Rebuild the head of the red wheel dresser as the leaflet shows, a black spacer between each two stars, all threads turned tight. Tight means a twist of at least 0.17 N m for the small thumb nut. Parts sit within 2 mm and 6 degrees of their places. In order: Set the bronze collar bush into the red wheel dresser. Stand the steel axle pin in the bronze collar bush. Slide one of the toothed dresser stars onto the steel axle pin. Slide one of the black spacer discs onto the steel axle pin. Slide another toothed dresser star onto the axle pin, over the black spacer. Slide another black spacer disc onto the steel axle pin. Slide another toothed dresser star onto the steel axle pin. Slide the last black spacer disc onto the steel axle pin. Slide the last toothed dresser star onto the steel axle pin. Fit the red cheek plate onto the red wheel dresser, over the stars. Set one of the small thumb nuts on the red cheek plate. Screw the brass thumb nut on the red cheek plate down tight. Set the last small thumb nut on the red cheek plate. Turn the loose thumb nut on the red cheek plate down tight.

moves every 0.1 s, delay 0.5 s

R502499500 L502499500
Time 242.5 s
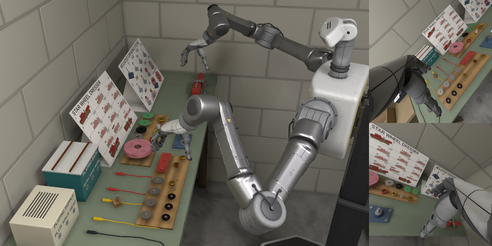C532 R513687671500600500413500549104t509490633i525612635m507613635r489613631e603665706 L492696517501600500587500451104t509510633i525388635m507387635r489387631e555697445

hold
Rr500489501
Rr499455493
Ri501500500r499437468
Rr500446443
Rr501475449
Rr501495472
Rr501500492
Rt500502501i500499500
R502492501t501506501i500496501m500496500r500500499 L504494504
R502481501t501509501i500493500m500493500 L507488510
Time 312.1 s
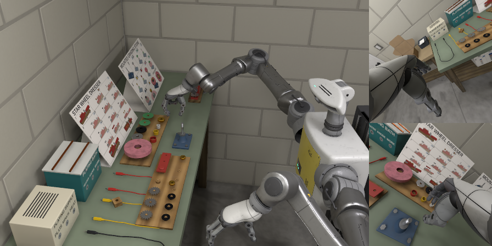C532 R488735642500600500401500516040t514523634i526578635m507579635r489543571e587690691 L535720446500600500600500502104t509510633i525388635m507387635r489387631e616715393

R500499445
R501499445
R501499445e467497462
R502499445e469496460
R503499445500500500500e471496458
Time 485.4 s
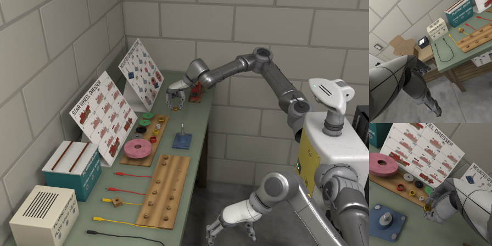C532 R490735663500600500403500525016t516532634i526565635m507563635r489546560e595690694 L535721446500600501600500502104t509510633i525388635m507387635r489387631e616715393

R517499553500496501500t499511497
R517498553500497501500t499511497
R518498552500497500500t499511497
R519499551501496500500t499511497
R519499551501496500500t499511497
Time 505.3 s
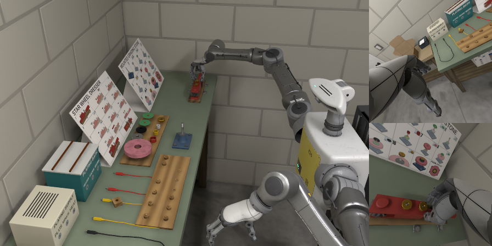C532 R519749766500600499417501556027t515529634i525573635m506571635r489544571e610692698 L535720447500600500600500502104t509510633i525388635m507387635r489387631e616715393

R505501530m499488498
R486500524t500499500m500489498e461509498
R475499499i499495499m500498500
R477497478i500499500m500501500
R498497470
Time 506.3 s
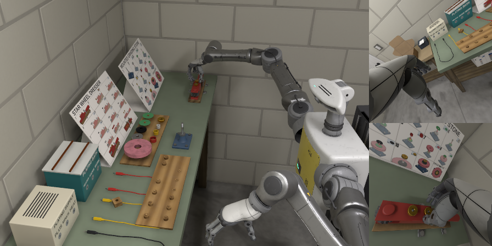C532 R515749760501600500417501556033t514523635i526572635m507572635r489544571e609692698 L535720447500600500600500502104t509510633i525388635m507387635r489387631e616715394

R474499499i499495499m500498500
R478499477i500499499m500501500
R498497469
R518496476t501509499i500501500m500501500
R528498500t501503500
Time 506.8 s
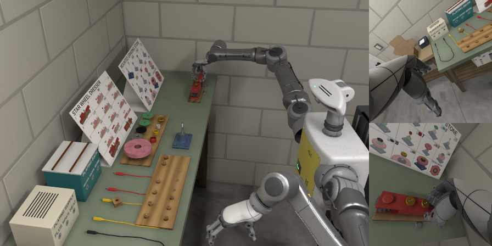C532 R521749765500600500417500556028t515529634i526574636m507573635r489544571e615691698 L535720446500600500600500502104t509510633i525388635m507387635r489387631e617715393

R524500521
R506501530t500499500m499488498
R487499525m499490498
R474499500i499495500m500498500
R477499479i500499500m500501500
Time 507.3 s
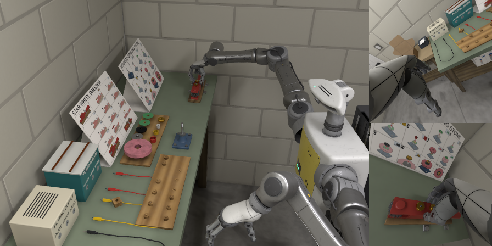C532 R520748756500600501417500556031t515529634i526572635m507580637r489544571e616690699 L535721446501600500600499502104t509510633i525388635m507387635r489387631e616715394

R496497480
R513497493t502510499
R516499502t501507499m500501500
Rt500502500
hold
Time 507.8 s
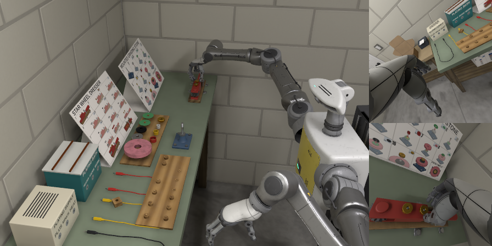C532 R517749764501600499417501556034t514522635i526572636m507571635r489544571e608692698 L534720447500600500600500502104t509510633i525388635m507387635r489387631e616715394

Rt500499500
R501498499t500499500
hold
hold
hold
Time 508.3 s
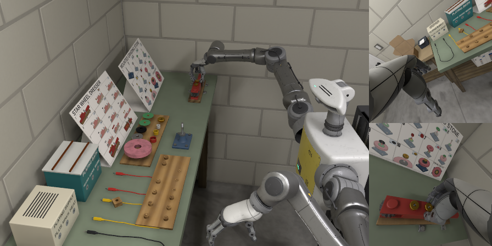C532 R519749761500600500417500556027t515530634i526572635m507573635r489544571e614691698 L535720446500600500600500502104t509510633i525388635m507387635r489387631e616715393

hold
R501499499500497500500
R501499500500483500500
R501499500500469500500
R501498499500473501500
R500498498
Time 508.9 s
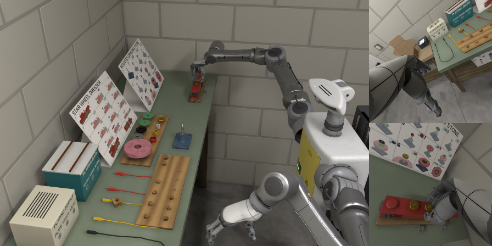C532 R519749761500600500417500556028t515529634i526572635m507573635r489544571e614691699 L535720446500600500600500502104t509510633i525388635m507387635r489387631e616715393

hold
R501497499500500500500t500501500i500499500m500499500
R501498499t501504500i500496500m500496500
Rt501505500i500495500m500495500
Ri500495500m500495500
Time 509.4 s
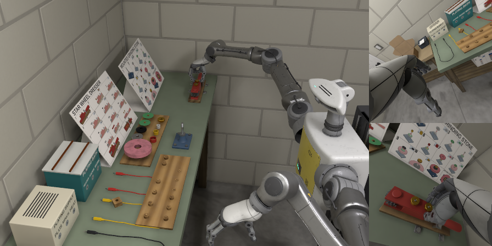C532 R519749761500600500404500527028t515529634i526572635m507573635r489544571e609693698 L535720446500600500600500502104t509510633i525388635m507387635r489387631e616715393

Rt501504500i500495500m500495500
Rt500499500i500499500m500495500
Rt501510497i499495498m500495498
Rt503525490i498488495m499489494r500500497
Rt505538483i497482493m499483491
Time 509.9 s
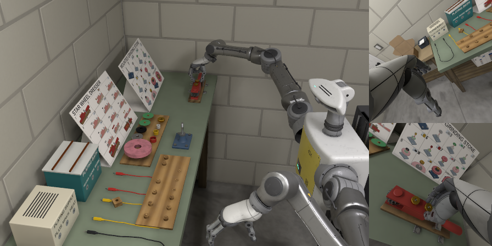C532 R519749761500600500403500525020t516533634i526569635m507569635r489544571e608693698 L535720446500600500600500502104t509510633i525388635m507387635r489387631e616715393

R501498499500506500500t504537483i497482493m499483491r500500497
R501498499500514500500t504536484i496482493r500500497
R501498499500519500500t504535484r500500497
R501498499500520500500t504535483m500486493r500500497
R500498499501520500500t504535483i496480492r500501497
R500498499501520501500t504535483r500501497
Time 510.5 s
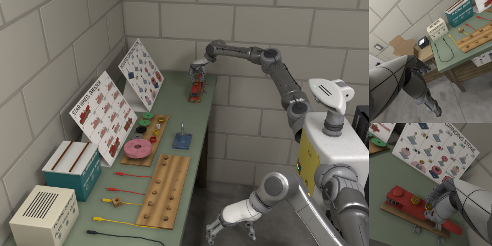C532 R519749761500600500403500525015t516535633i526566635m506566635r489544569e608693698 L535720446500600500600500502104t509510633i525388635m507387635r489387631e616715394

R501498499500520501500t504535483r500501497
R500498499500520500500t504535483
R500498499500520500500t504535483r500501498
R500498499501520500500t504535483
R500498499501520500500t504535483r499502499e491498499
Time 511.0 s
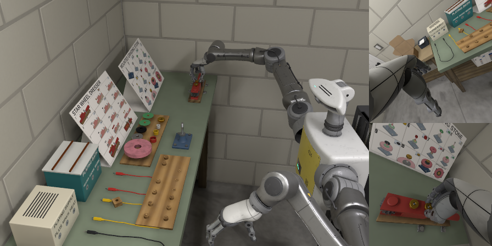C532 R519749761501600500416501554013t516536634i526566635m506564634r489544564e613691699 L535720446500600500600500502104t509510633i525388635m507387635r489387631e616715394

R500498500500519500500t504535483
R501498501500513500500t504535484i495482493m500484493
R502498501500506500500t504535483m500483492
Rt504536483
Rt504536483
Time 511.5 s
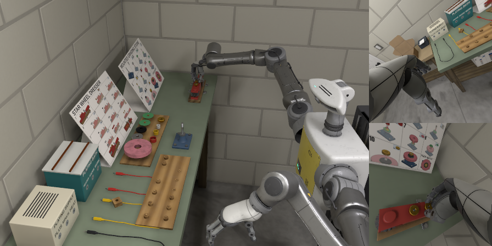C532 R519749761500600500440500580013t516536634i528566635m506564634r489546561e614691699 L535720446500600500600500502104t509510633i525388635m507387635r489387631e616715393

Rt503531487i496485494m499486494
Rt501514496i498493498m499494498
Rt500499500i501500500m499500500
Ri501500500m500501500
Ri500501500
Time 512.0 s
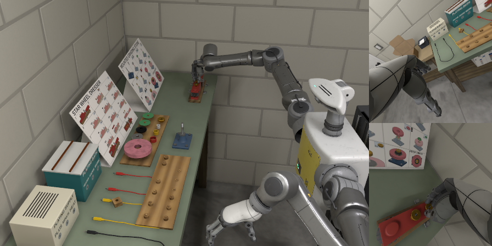C532 R519749761500600500456500590014t516536634i527565635m507566635r488547560e611691698 L535720446500600500600500502104t509510633i525388635m507387635r489387631e616715393

Rt500501500m501501500
Rt500499500i500502500m500503500
Rt499495499i500506499m500506500r500499502
Rt499494499i499508499m500506500r500499505
R501499499t499495500i499505500r500499505
Rt500499500m500501500r500499506
Rt500500501r501499505
Rr501498504
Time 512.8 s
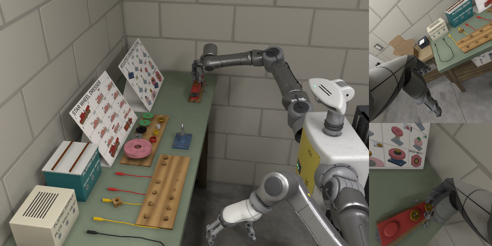C532 R519749761500600500456500590020t516532634i527568636m507568635r488547560e611691698 L535720446500600500600500502104t509510633i525388635m507387635r489387631e616715393

Rr501498503
Rt500501500r500499502
hold
hold
R500499499500499500500
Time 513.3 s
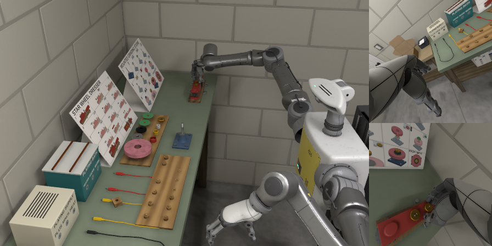C532 R519749761500600500456500590031t515527634i526574635m507574635r489545568e611691698 L535720446500600500600500502104t509510633i525388635m507387635r489387631e616715393

R500499499500483500500
R501499499500463499500
R503498500500455500500
R502498500500456501500
R501498500500458501500
R500497500500459500500
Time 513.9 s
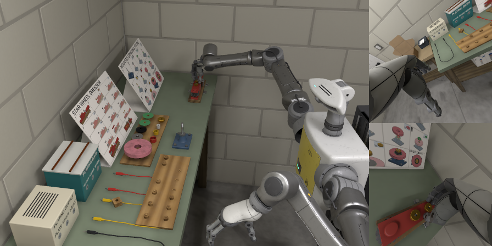C532 R519749761500600499453501588030t515528634i526574635m507574635r489544571e611691698 L535720446500600500600500502104t509510633i525388635m507387635r489387631e616715393

R499496499499461500500
R500498498499473501500
hold
hold
Rt500501500i500499500
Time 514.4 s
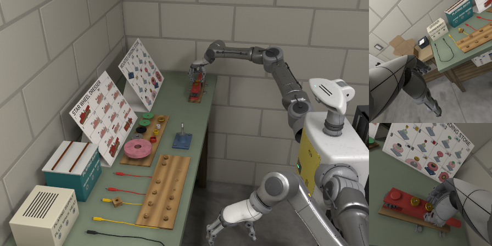C532 R519749761501600500404501530030t515528634i526574635m507574635r489544571e610691698 L535720446500600500600500502104t509510633i525388635m507387635r489387631e616715393

Rt501505500i500496500m500496500
Ri500495500
Rt501505500i500495500m500496500
Rt501504500i500495500m500496500
Rt500499500i500495500m500496500
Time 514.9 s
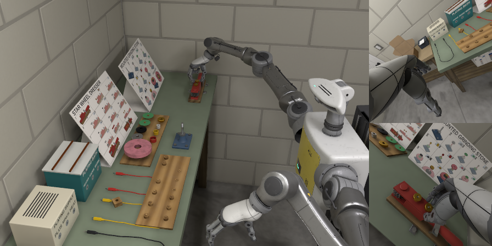C532 R519749761500600500400500499030t515528634i526574635m507574635r489544571e597696696 L535720446500600500600500502104t509510633i525388635m507387635r489387631e616715393

Rt500499500i500495500m500496500
Rt501505498i499498499m500499499
Rt502521494i498491497m499492497r500500498
Rt504534486i497485494m499486493r500500497
Rt505538483i497481493m499483492r500500497
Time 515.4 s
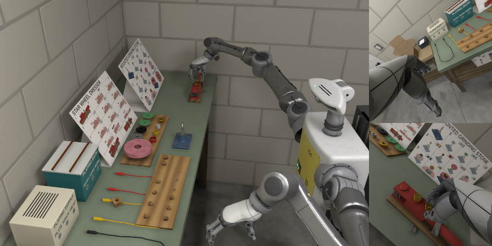C532 R519749761501600500400501499019t516533635i526568636m507568635r489544571e597696696 L535720446500600500600500502104t509510633i525388635m507387635r489387631e616715393

R501498499500506500500t504537483i497481492r500500497
R501498499500514500500t504536484i496480492r500500497
R501498499500518500500t504536483i495481492r500500497
R501498498500519501500t504537483r500501497
R501498499501520501500t504537483r500501497
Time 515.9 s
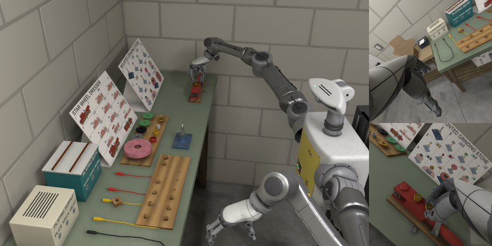C532 R519749761501600500400501499015t516535634i526566635m506566635r489544569e597696696 L535720446500600500600500502104t509510633i525388635m507387635r489387631e616715393

R501498499501520500500t504537483r500501497
R501499499500520500500t504537483r500501497
R501499500500520501500t504537483i497483493m500482491
R502498502501520500500t503537483r500501499
R503498502501520500500t503537483i498486494r500501499
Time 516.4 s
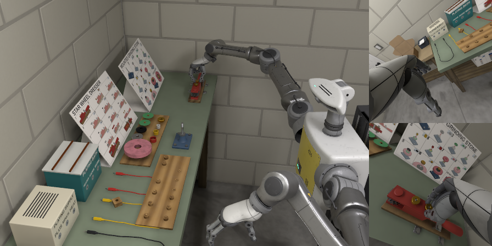C532 R519749761500600499403501526014t516535634i525565635m506566635r489544564e606693698 L535720446500600500600500502104t509510633i525388635m507387635r489387631e616715393

R503499502501521500500t503537482
R503499502500520500500t503537482m497480490
R504498503500514500500t503536483i498490496m496479490
Rt503535483m496478489
Rt502534484i499492497m498477489
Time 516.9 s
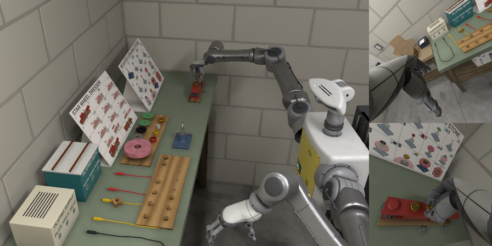C532 R518749760501600500419501558014t516535634i525562634m509568635r489546561e613691698 L535720446500600500600500502104t509510633i525388635m507387635r489387631e616715393

Rt502534484
R501499500500500500500t502534484
Rt502534483
Rt502534484i498495498m494477488
Rt501529486i498494497m494478489
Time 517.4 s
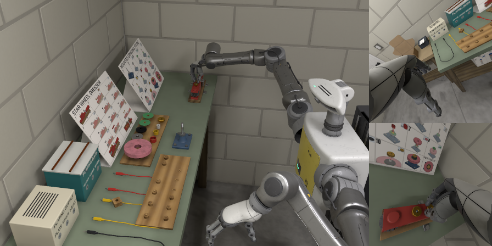C532 R518749760500600500434500575010t516537633i525559633m505569635r489546560e613691698 L535721446500600500600500502104t509510633i525388635m507387635r489387631e616715393

Rt503527487i498490496m495481492
Rt502521489
Rt502521489i497484494
Rt504519489m495482491
Rt504518489i497484493
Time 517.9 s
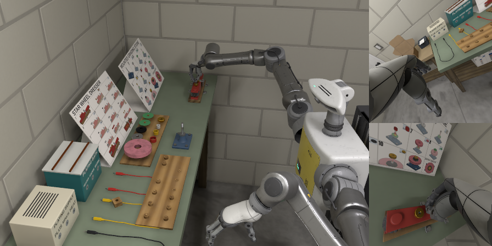C532 R516749759499600500434500575000t519550629i525558633m510565634r489546560e613691698 L534721446501600500600499502104t509510633i525388635m507387635r489387631e616715393

Rt502507495i499491496m497487494r500499502
Rt498487502i501504500m501499498r500499506
Rt495473505i501514502m501508500r500497510
Rt494469506i501514502m500509500r500498509
Rt494466507m500509500
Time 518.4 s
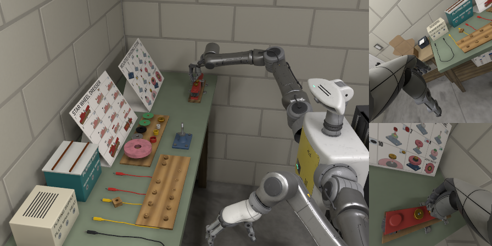C532 R516749759499600500433500575000t520554628i524561635m507565635r489546560e613691698 L534721446501600500600499502104t509510633i525388635m507387635r489387631e616715393

Rt494467506i500503500m500504500
Rt498489502i499500500m500501500
Rt501504500m500499500
Rt502510500
Ri500499499
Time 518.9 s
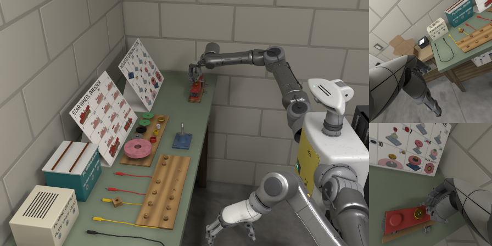C532 R517748759499600500434500575019t517538631i527574636m507572635r489543570e613691698 L535721446500600500600500502104t509510633i525388635m507387635r489387631e616715393

hold
Rt500502500
hold
hold
R500499498
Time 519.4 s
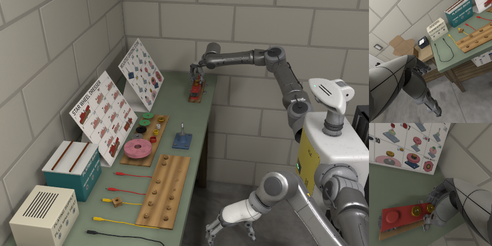C532 R518749760500600500434500575034t514525634i526575636m507574635r489543571e613691699 L534721446501600500600499502104t509510633i525388635m507387635r489387631e616715394

R499499498500501500500
hold
hold
R502498500
R507497504
R512497508501497500500
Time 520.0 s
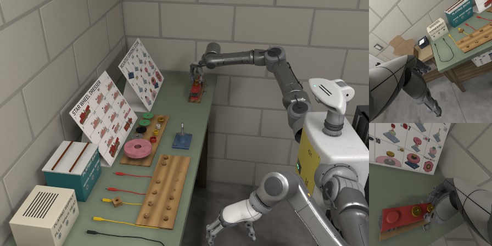C532 R518749760500600500434500575031t515527634i526574635m507574635r489543571e613691699 L535720446500600500600500502104t509510633i525388635m507387635r489387631e616715393

R509498506500484500500
R504499502500469500500
R501498500500462499500
R501498500500461499500
R500498499499462500500
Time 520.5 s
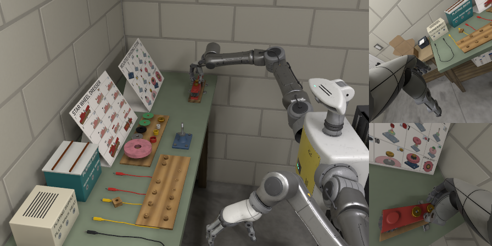C532 R518749761500600500435500576031t515527634i526574635m507574635r489543571e613691699 L535720446500600500600500502104t509510633i525388635m507387635r489387631e616715393

R500498499499464500500
R501499498500476501500i499499500
Ri499498500
Ri500499500
Rt500501500i500499500
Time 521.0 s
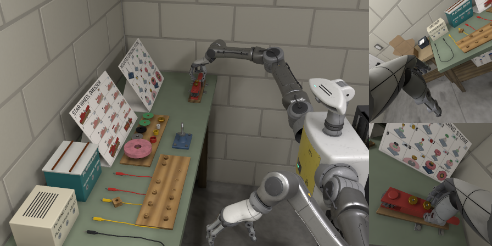C532 R521749763501600500406501533031t515527634i526574635m507574635r489543571e610692698 L535720446500600500600500502104t509510633i525388635m507387635r489387631e616715393

R501498499500500499500t501504500m500496500
hold
Rt501504500m500496500
Rt501504500m500496500
Rm500496500
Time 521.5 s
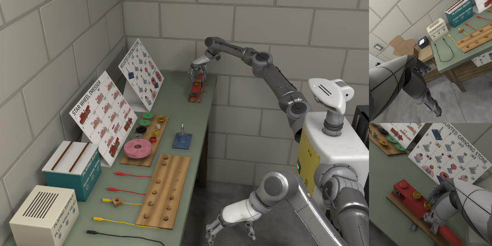C532 R520749763500600500400500498031t515527634i526575636m507574635r489543571e598697697 L535720446500600500600500502104t509510633i525388635m507387635r489387631e616715393

Rt500503500m500496500
Rt500503500m500501500
Rt500503501
Rt500503501
Rt501504500
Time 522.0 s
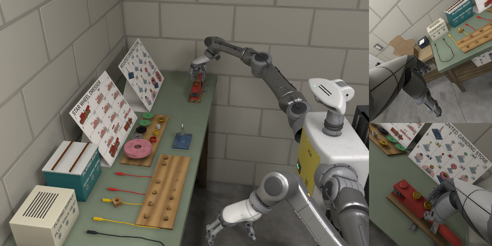C532 R520748763501600500400501498024t516532634i526575636m507570635r489543571e596697696 L535720446500600500600500502104t509510633i525388635m507387635r489387631e616715393

Rt501506500
Rt501506500
Rt501506498i499495499m500497499
Rt502520491i499487497m499490496r500500497
Rt503527487i498483495m499486494
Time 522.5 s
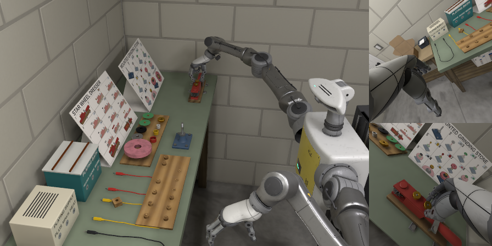C532 R520748763501600500400501498020t516537635i526575636m507570635r489543571e596697696 L535720446500600500600500502104t509510633i525388635m507387635r489387631e616715393

R501499499500501500500t503526488m499489495r500500497
R501498498500507500500t503528486i497481494r500500497
R501498498500514500500t503532484i497479493m500493497r500500497
R501498498500518501500t504534482i496476492m500494498r500500497
R500498497500519501500t503534482m500499500r500501497
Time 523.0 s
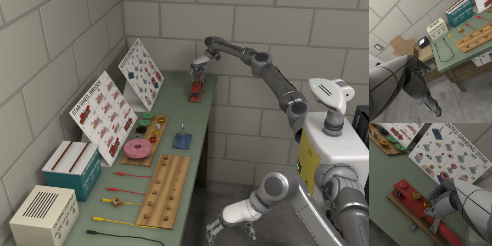C532 R520748763501600500400501498015t517541635i526575636m507568635r489543571e596697696 L535720446500600500600500502104t509510633i525388635m507387635r489387631e616715393

R499497497500519501500t503532483m500495498r500501497
R498497497500519500500t503532484r500501497
R498498497501519500500t503532484r500501497
R497498495501519501500t503531484
R497497494500518501500t503530484i497477492m500498499r500501499
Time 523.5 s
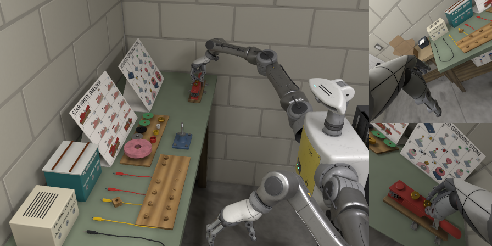C532 R521749763501600500401501516006t518544633i527575636m506556630r489544565e605694698 L535720446500600500600500502104t509510633i525388635m507387635r489387631e616715393

R496497494500517501500t502530484m500497499r500501499
R494498493500511501500t503529484i499482494
Rt503530484
Rt503528484m499496498
R494498491t501517490i499485495
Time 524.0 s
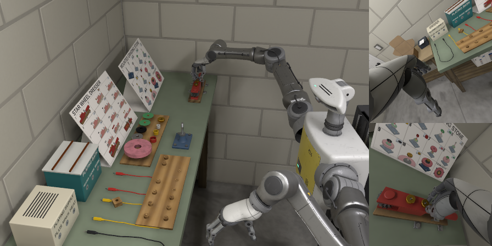C532 R522749764501600500415501552000t518548632i524570635m506553629r489545561e614691699 L535720447500600500600500502104t509510633i525388635m507387635r489387631e616715394

R500498498500500500500t501517489i498484494m500497499
Rt501517490
Rt501517490i497482493
Rt501517490
R501498499500500500500t501517489i497481493m500498500
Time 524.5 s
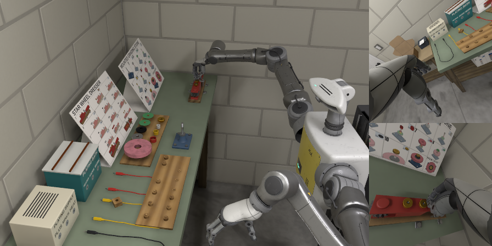C532 R522749765501600500423500564000t521561627i525566634m506551628r489546560e615691699 L535720447500600500600500502104t509510633i525388635m507387635r489387631e616715394

Rt501517489i497480493
hold
Ri497481493
R502499499
Rt503511491i497484494m500500499r500500501
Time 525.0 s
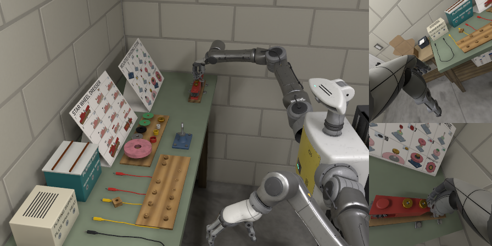C532 R522748765501600500423501564000t521563627i526568635m506549628r489546560e614691699 L535720446500600500600500502104t509510633i525388635m507387635r489387631e616715393

Rt499492500i498493498m501510503r500499505
Rt495470505i500504501m501517505r500497507
Rt494465506i501509502m502524507r500497508
Rt494468506i500509502m501518505r500499507
Rt497484502i500505500m499509502
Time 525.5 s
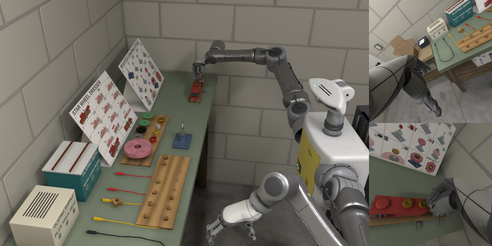C532 R523748765501600500424501564000t521563627i527568635m506549629r489546560e614691699 L535720446500600500600500502104t509510633i525388635m507387635r489387631e616715393

Rt499495501i499500499
Rt500500501m499501500
hold
hold
R497490495500498501500t500498500i500502500m500503500
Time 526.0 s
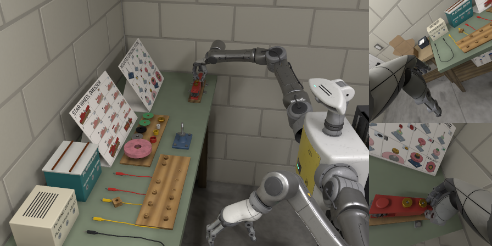C532 R523748765501600500424501564026t515531632i527575637m508571635r489543569e615691699 L535720446500600500600500502104t509510633i525388635m507387635r489387631e616715393

R494480491
R496469493t499495500i500505499m500506500
R499461496t499493500i500508499m500508500
R501456499t498491500i500510499m500510500
R501454499t499492500i500509500m500509500
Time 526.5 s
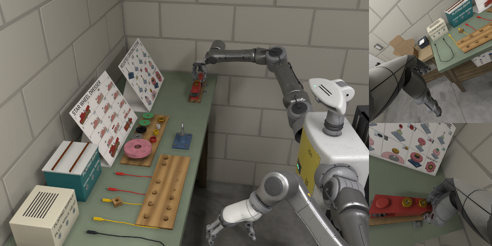C532 R523748765501600500424501564032t515526633i526575636m507574635r489544571e615691699 L535720446500600500600500502104t509510633i525388635m507387635r489387631e616715393

R501456499
R501461499
R502469500
R502479499
R501489499500500500500
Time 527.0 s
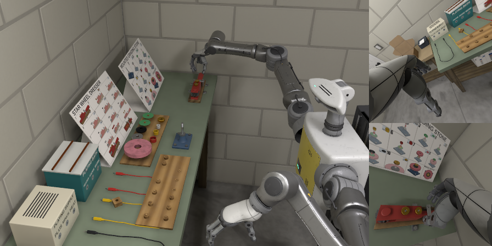C532 R521732763500600500422500563049t513518633i526583635m507583635r489544571e614689698 L535720446500600500600500502104t509510633i525388635m507387635r489387631e616715393

hold
hold
hold
hold
hold
